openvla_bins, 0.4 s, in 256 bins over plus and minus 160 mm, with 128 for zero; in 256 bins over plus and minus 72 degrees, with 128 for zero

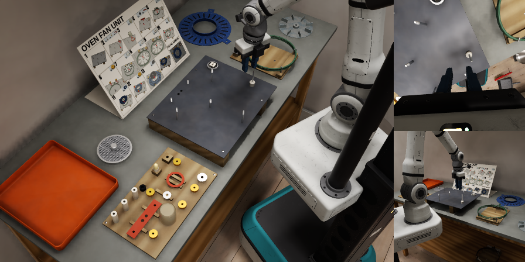R 180 -223 1429, 0 61 79, 85 -42 32, 27. Base. Camera 1170, 0 -61 -79

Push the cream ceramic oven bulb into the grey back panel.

76 167 92 128 122 121 64 128 128 128
